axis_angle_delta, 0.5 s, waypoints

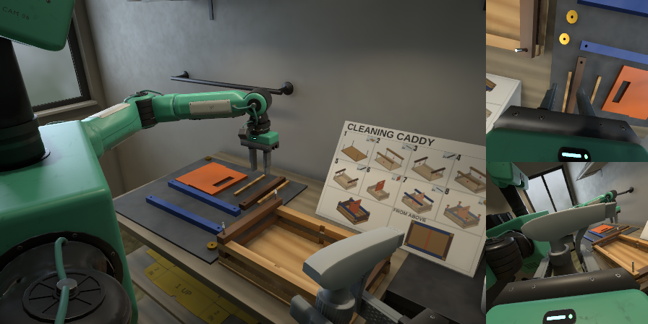R 310 -320 313, -12 99 -1, 98 12 -17, 51. L 609 299 140, 0 -1 -100, -36 93 -1, 39. Base. Camera 126 -512 585, 42 81 -41, 87 -48 -5

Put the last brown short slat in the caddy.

right position: 0.0 0.0 0.1; gripper: 4.6
left position: 4.2 5.1 -3.6; rotation: 0.60 -0.36 0.71 0.7
base: 0.0 0.0 0.0
